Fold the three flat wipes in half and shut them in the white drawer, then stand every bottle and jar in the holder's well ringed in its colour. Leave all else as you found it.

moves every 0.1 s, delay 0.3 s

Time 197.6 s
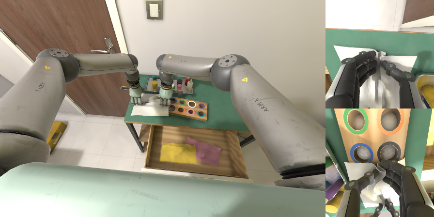C556 R503660373500600499481499402007t500490643i523512646m500514646r477512646e544557319 L457668381499600497511503599007t500512643i523483646m500487646r477486646e420558329 E505556

Rt500503499i500498499
Ri500498500m500497500r500498500 Li500505499
Rm500497500 Lt500497500
Rr500499500
Rr500499500 Lt500497499i500505499m500502499
Lt500497499r500501500
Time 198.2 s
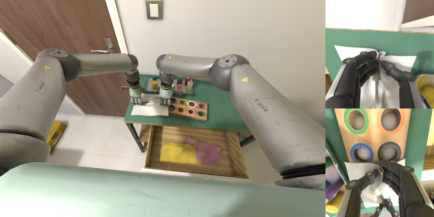C556 R503660373500600499481499402003t500492642i523509645m500513646r477510646e544557319 L457668381499600498511502599004t500511643i523485646m500488646r477489646e420558329 E505556

Li500506499r500502500
Li500505499
hold
Rr500499500 Lt500497499m500501500
L500500499
R502499499 L500498499
R501497499i500499500 L500495499m500501500
R501496499t500502500m500496499 L501491499i500504499m500501500
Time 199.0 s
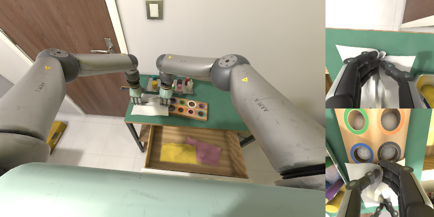C556 R503660373500600499481499402003t500492642i523509646m500512646r477508646e544557319 L457668381499600498511502599001t500509643i523487646m500490645r477490646e420558329 E505556

R501494498501499500500 L501489498t500498500r500501500e501493501
R501493498t500503500 L501488497m500501500e501492501
R501492498t500503499i500499500r500499500 L501487498m500502500
R501492499m500496499 L501487498t500498500i500502500r500501500
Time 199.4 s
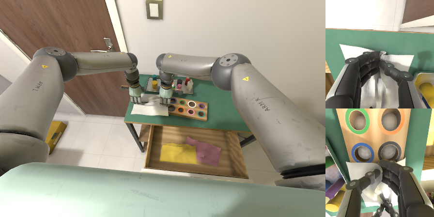C556 R503658372500600499482499402001t500492643i523508646m500512646r477508645e545556319 L457665380500600498511502599000t500507642i523491645m500491645r477491646e419556328 E505556

R501492499500499500500t500503499i500499500 L501487498500499500500t500502502i500500501m500500501r500501501
R501492498 L500486498t500500502i500502501m500503501r500503501
R501491498i500499500m500495499r500499500 L500486498t500499502i500502501r500503501
R501489498 L501484497i500503501m500505500r500504500
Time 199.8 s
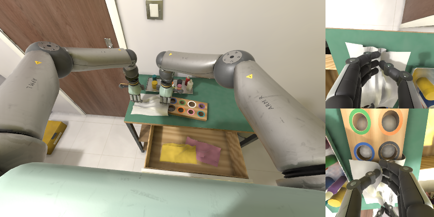C556 R503656373500600500482500402001t500493643i523507646m500512646r477507646e546555319 L457661380500600498511502599000t500506643i523492645m500491646r477492646e418553328 E505556

R501490498500499500500 L501487497501500500500t500499500i500500501m500501500r500501500
Rt500504498 L501494498t500496498i500501499m500503498r500502499
Rm500495498r500499499 Li500502499m500504498r500502499
hold
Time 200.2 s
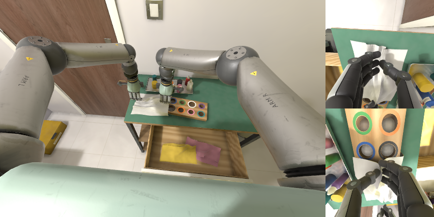C556 R503652373500600500483500401001t500493643i523506646m500512647r477507646e547552319 L457655379500600498510502599000t500507645i523494647m500492647r477495647e416550327 E505556

R501499499 Li500501500m500504499
Lt500497499
R501499498 Lt500498499i500499500m500503499r500499500
R501500498 L501500498t500499500
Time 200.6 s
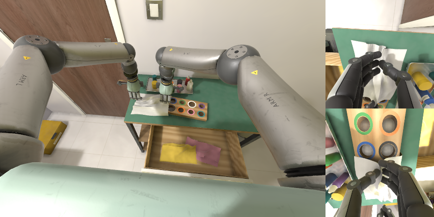C556 R503651373501600499484500401001t500493643i523506646m500512647r477506645e547551319 L457655379500600499510502599000t500506644i523495646m500492647r477496646e415549327 E505556

R501501498 L501502498t500504500i500496500m500499499r500495500
R501501498 L501503499500501500500t500506501i500495501r500494501
R501501498 L501504499t500505500i500496501
R501502499 L502504498m500499500
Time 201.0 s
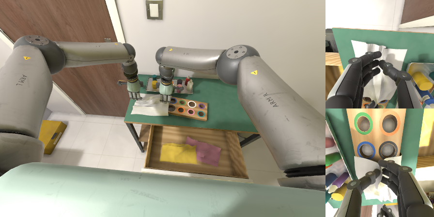C556 R503652373501600499484500401001t500493643i523506646m500512647r477506645e546552320 L457655379500600498510502599000t500507645i523494646m500492647r477495646e415550327 E505556

R501502499 L502504498500501500500t500503500i500497500m500497500r500497500
R501502498 L502504498t500503500r500497500
R501502498 L502505498t500503500i500497500m500496500r500497500
R501502498 L501505498t500503500
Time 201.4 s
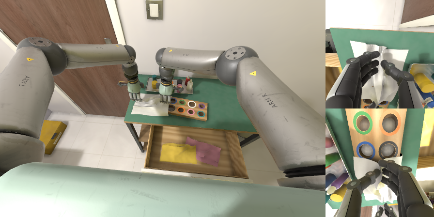C556 R503653373501600499484499401001t500493643i523506646m500512647r477506645e546552319 L457657379500600498511502599003t500511645i523490647m500491646r477491647e416550327 E505556

R501502498 L501504499500501500500t500503500i500497500m500497500r500497500
R501502498 L501504499t500503500
R501502499 L501505498t500503500i500497500m500497500r500497500
R501502499 L501505498t500506500i500494500m500494500r500494500
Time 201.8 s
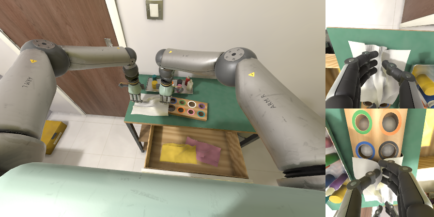C556 R503654373501600499484500401001t500493643i523506646m500512647r477506645e546553319 L457660379500600498512502599010t500515645i523487647m500487646r477487647e416552328 E505556

R501501498 L501505499t500508500i500491500m500491500r500491500
R501501498 L500505499t500511500i500489500m500489500r500489500
R502502498 L500505498t500509500i500491500m500491500r500491500
R501502498 L501505498i500494500
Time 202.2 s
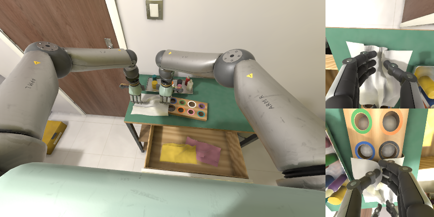C556 R503655373501600499484500401001t500493643i523506646m500512647r477506645e545554319 L458662379500600498513502599021t500520645i523482647m500481646r477481647e417554328 E505556

R501501499 L501505499
R501500499 L501504499t500502500
R502500498 L501504499
L500504498
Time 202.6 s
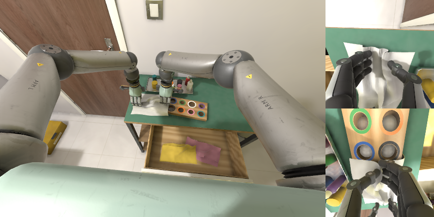C556 R503656373501600499484500401001t500493643i523506646m500512647r477506645e545555319 L457665379500600498513502599038t500528645i523473647m500473646r477473647e418556328 E505556

L500503498
L501502499
L501502499
L501502499
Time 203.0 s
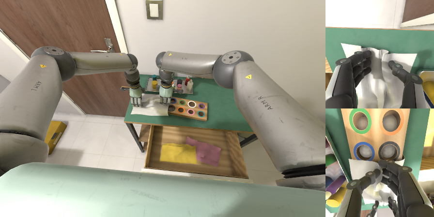C556 R503657373500600499484500401001t500493643i523506646m500512647r477506645e545555319 L457667379500600498513502599039t500529645i523472647m500472646r477473647e418557328 E505556

hold
hold
hold
hold
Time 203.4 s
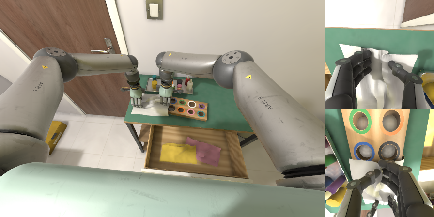C556 R503657373501600499484500401001t500493643i523506646m500512647r477506645e545555319 L458668379500600498513502599039t500529645i523472647m500472646r477473647e419558328 E505556

R500499499 L500500499
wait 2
Lt500499500
hold
Lt500495499i500502500m500502500r500502500
Lt500492498i500504499m500504499r500504499
Lt500492498
Lt500493498i500505499m500504499r500504499
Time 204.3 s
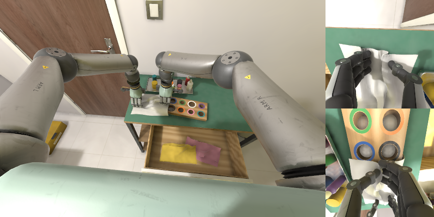C556 R503657373501600499484500401001t500493643i523506646m500512647r477506645e545555319 L457668379500600498513502599039t500529645i523472647m500472646r477473647e419558328 E505556

Li500504500m500503500r500503500
Li500504500r500503500
Lt500497500i500504500m500502500
Li500505500m500502500r500502500
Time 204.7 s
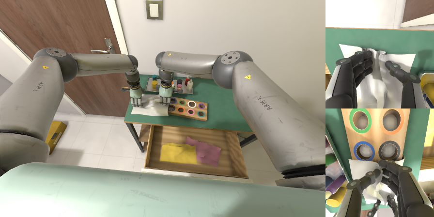C556 R503657373501600499484500401001t500493643i523506646m500512647r477506645e545555319 L457669379500600498513502599025t500520643i523475646m500477646r477478646e419558328 E505556

L500500499t500497500m500502500r500502500
Li500505499m500502500r500502500
Lt500498500m500502500r500503500
Lt500498500i500505499m500502500
Lt500498500m500502500r500502500
Lt500498500i500504500m500502500r500502500
Lt500497500i500504500m500502500
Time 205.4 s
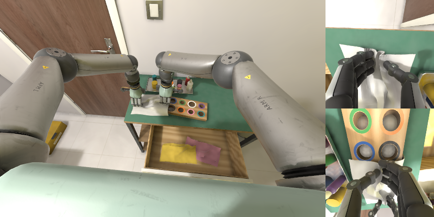C556 R503657373501600499484500401001t500493643i523506646m500512647r477506645e545555319 L457669379500600498513502599019t500517643i523478646m500480646r477481646e419558328 E505556

Lm500502500r500502500
Li500504500m500502500
Lt500497500m500503500r500502500
Li500505500
L501500499t500497499i500505499m500503500r500502500
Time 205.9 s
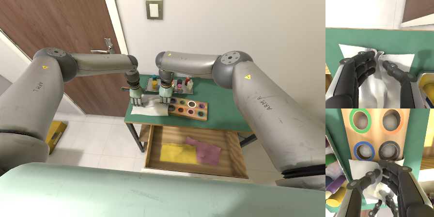C556 R503657373501600499484500401001t500493643i523506646m500512647r477506645e545555319 L457668379500600498513502599013t500514643i523481646m500483646r477484646e419558328 E505556

Lt500497499r500502500
Lt500497499i500505499m500502500r500502500
Lr500502500
Lm500502500
Lt500498500i500503500
Lt500498500m500503500r500501500
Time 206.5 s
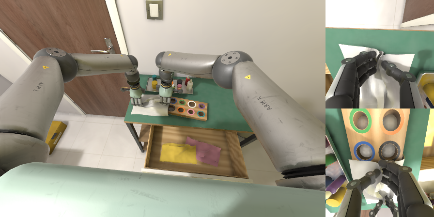C556 R503657373501600499484500401001t500493643i523506646m500512647r477506645e545555319 L457668379500600498513502599009t500512643i523485646m500485646r477487646e419558328 E505556

Lt500498500r500502500
Lt500497499i500503499
Li500504499m500502499
Lt500497499m500502499
Lr500501499
L501499498m500502500
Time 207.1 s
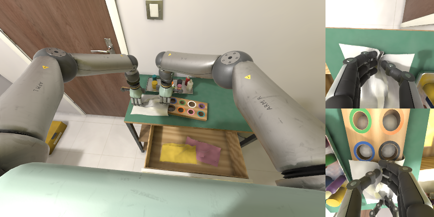C556 R503657373501600499484500401001t500493643i523506646m500512647r477506645e545555319 L457668379500600498513502599006t500510643i523486646m500487646r477489646e419558328 E505556

Lr500501500
hold
Lt500498500
L500498499t500498500m500502500r500501500
Li500502500
Lt500498500r500501500
L501499498t500498499m500502499r500501500
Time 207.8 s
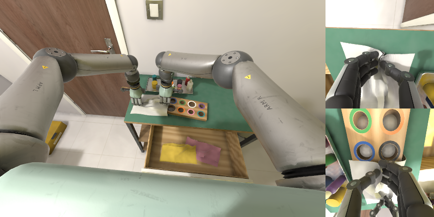C556 R503657373501600499484500401001t500493643i523506646m500512647r477506645e545555319 L457668379500600498513502599002t500509642i523489645m500489646r477490646e419558328 E505556

Lt500497499i500502500m500503499r500502500
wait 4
L501498499t500497499
L501497499
hold
L500497499m500504499
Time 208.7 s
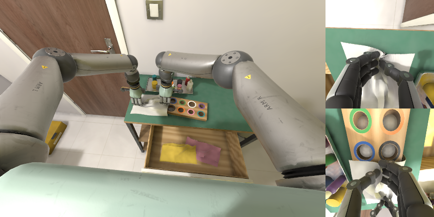C556 R503657373501600499484500401001t500493643i523506646m500512647r477506645e545555319 L457668379500600498513502599001t500508643i523491646m500489646r477492646e419558328 E505556

L500496499i500501499
L501496498r500501500
L501496498i500501500
L501496499
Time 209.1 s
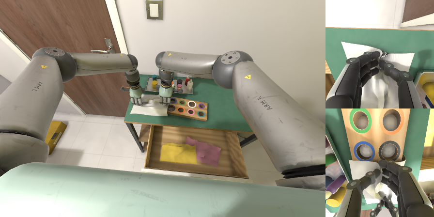C556 R503657373501600499484500401001t500493643i523506646m500512647r477506645e545555319 L457667379500600498513502599000t500507643i523492646m500489646r477492645e418557328 E505556

R501498498 L500495499
L500494498t500497499
R501497498 L501493498
R501497498 L501492498
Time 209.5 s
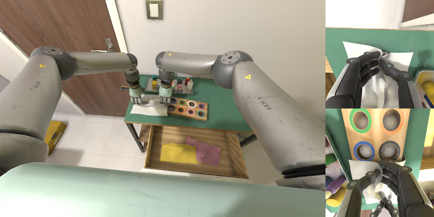C556 R503657373501600499484500401001t500493643i523506646m500512647r477506645e545555319 L457666379500600498513502599000t500507643i523492645m500489646r477493645e418556328 E505556

R501497499 L501491498
R501496498 L501490498500499500500
R501496498501499501500 L500490499r500501500
R502496498 L500489498
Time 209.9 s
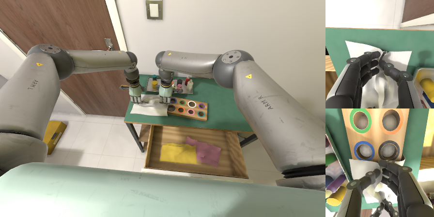C556 R502656373501600499484500401001t500493643i523506646m500512647r477506645e545554319 L457664379500600498513502599000t500507643i523492646m500489646r477493645e417555328 E505556

R502496498 L501489497
R501495498 L501489498i500501500
R500494498 L501488498501499500500
R501492498500499500500 L501486498
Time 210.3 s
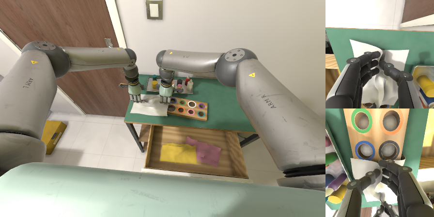C556 R503655373500600500485500401001t500493643i523506646m500512647r477506645e547553319 L457660379500600498512502599000t500507643i523492646m500489646r477494646e416553327 E505556

R501490497 L500485497m500505499
R501487497500499500500 L500483496
R501484497 L501480495t500496499
R502481496500499500500 L501478495
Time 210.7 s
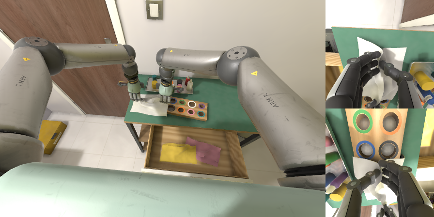C556 R503652372500600500486500401001t500493643i523506646m500512647r477506645e548551320 L457654378500600499511501599000t500507643i523493646m500489646r477494645e414549327 E505556

R502478495500499500500 L501477495500499500500
R501477495500498500500 L501477494i500501499
R501476496 L501477494r500501499
R501478495499499500500 L500478494r500501500e499486498
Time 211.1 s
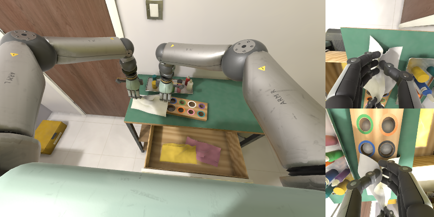C556 R503646372500600500487500401001t500493643i523506646m500512647r477506645e549547320 L457647377500600499511501599000t500507643i523493646m500489647r477494645e411545326 E505556

R501478495 L500478495m500506498
R502480496500499500500 L501480495501499500500
R501482497e499485498 L502483495e500488498
R501485497500499500500e498485498 L501485495e504488499
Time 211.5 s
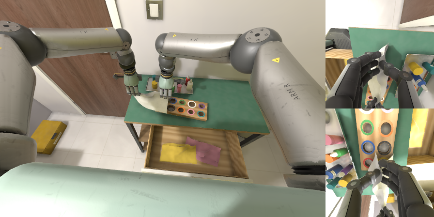C556 R503636370500600500489500401001t500493643i523506646m500512647r477506645e552541320 L457637375500600499510501599000t500507644i523494645m500489647r477495645e409539324 E505556

R501488497e497489498 L501488496e504489499
R502493497
hold
hold
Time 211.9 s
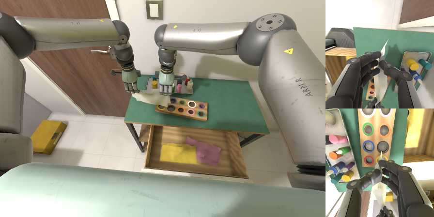C556 R503628369500600500490500400001t500493643i523506646m500512647r477506645e553533319 L457629374500600500509500600000t500507644i523494645m500489647r477495645e407532323 E505556

hold
hold
hold
R503498493 L502497492
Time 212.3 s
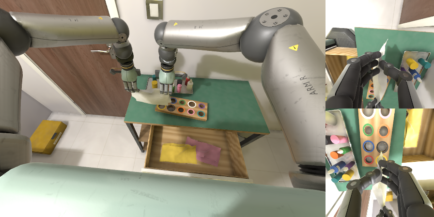C556 R503627369500600500490500400001t500493643i523506646m500512647r477506645e553533318 L457628374500600500509500600000t500507644i523494645m500489647r477495645e407532323 E505556

R505497487 L505496486
R506496482 L507496483
R507496479 L507496480
R508496477 L507495478
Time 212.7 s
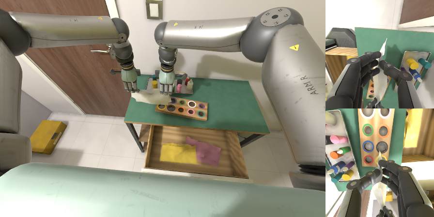C556 R503627367500600500490500400001t500493643i523506646m500512647r477506645e556532318 L458628371500600500509500600000t500507644i523494645m500489647r477495645e406531322 E505556

R508496476 L508495476
R509496476 L509496475e500492498
R510496476e516490496 L510496475e503488498
R510496475e514486494 L511496475e502491499
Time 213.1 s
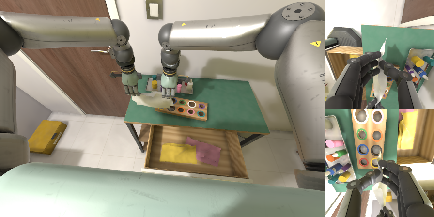C556 R506625359500600500490500400001t500493643i523506646m500512647r477506645e564530318 L460627363500600500509500600000t500507644i523494645m500489647r477495645e403531321 E505556

R511497474e514490495 L510498474499500500500e501497500
R512499474499500500500e517497496 L511499474
R513501474e519500496 L514500475
R516502474e521500495 L517502474
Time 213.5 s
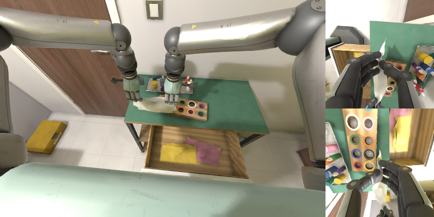C556 R509624350500600501491501400001t500493643i523506646m500512647r477506645e570526316 L464626354500600501509499600000t500507644i523494645m500489647r477495645e403527320 E505556

R518503473e522500494 L518503473
R520504472 L520504471
R521505471 L521504471
R522505471 L521505471
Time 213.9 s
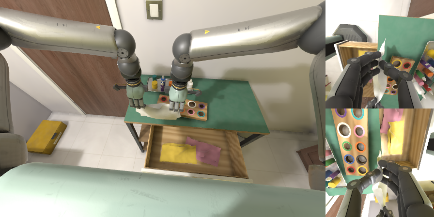C556 R515625339500600500491500400001t500493643i523506646m500512647r477506645e578525314 L469626344500600500509500600000t500507644i523494645m500489647r477495645e404527320 E505556

R522506471 L521507471
R521507472 L521508472
R520508472 L520508473
R519509473 L519508473
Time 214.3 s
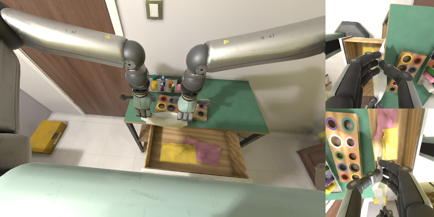C556 R525627326500600500491500400001t500493643i523506646m500512647r477506645e591526310 L479629330500600500509500600000t500507644i523494645m500489647r477495645e412529324 E505556

R518509474499500500500 L518509475e523505507
R516509476 L515509476e524505505
R514510478 L513510477
R511511479 L511511479499500500500
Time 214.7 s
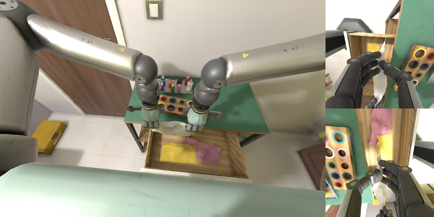C556 R534631314500600500491500400001t500493643i523506646m500512647r477506645e600529306 L488633319500600500509500600000t500507644i523494645m500489647r477495645e422532328 E505556

R510513479 L510513480
R510516479499500500500 L510517480
R510518479 L510519480499499500500
R509521480499500500500 L509520480
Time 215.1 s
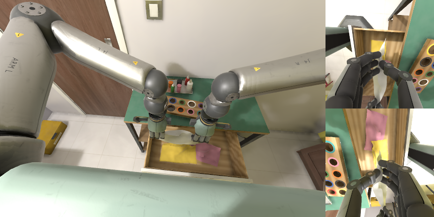C556 R539636305500600500491500400001t500493643i523506646m500512647r477506645e605533304 L494638310500600500509500600000t500507644i523494645m500489647r477495645e431536330 E505556

R509522481499500500500 L508521482499500500500
R507522483499500500500 L507523483498500500500
R505522485499500500500 L505523485
R503521489499500500500 L503521489
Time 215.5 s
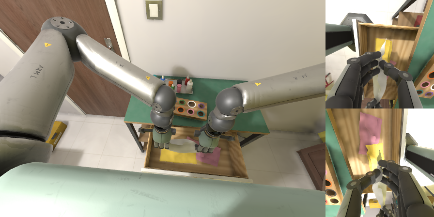C556 R544645297500600498491498400001t500493643i523506646m500512647r477506645e608541302 L498647301500600499509501600000t500507644i523494645m500489647r477495645e440544331 E505556

R502521491 L501520491
R500519494 L500519494
R499519495 L499519496
R499518496 L499519497
